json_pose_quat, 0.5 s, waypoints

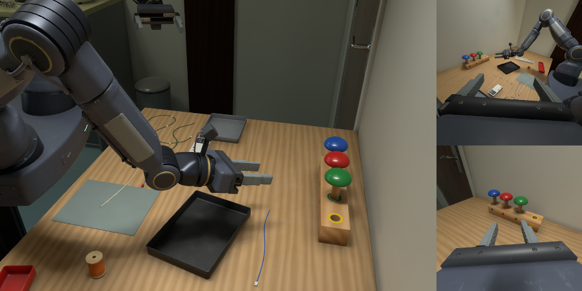R 642 -206 129, 91 31 -28, 35 -93 10, 50. L 381 282 314, 27 -94 -22, -95 -30 7, 110. Base. Camera 552 -881 615, 0 85 -52, 100 0 0
{"right": {"position": [0.642, -0.206, 0.129], "rotation": [0.068, -0.782, -0.173, -0.594], "gripper": 0.050}, "left": {"position": [0.381, 0.282, 0.314], "rotation": [0.392, 0.642, -0.446, 0.485], "gripper": 0.110}, "base": [0.000, 0.000, 0.000]}

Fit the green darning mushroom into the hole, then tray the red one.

{"right": {"position": [0.753, -0.209, 0.083], "rotation": [0.061, -0.789, -0.083, -0.606]}, "left": {"position": [0.380, 0.283, 0.314]}}
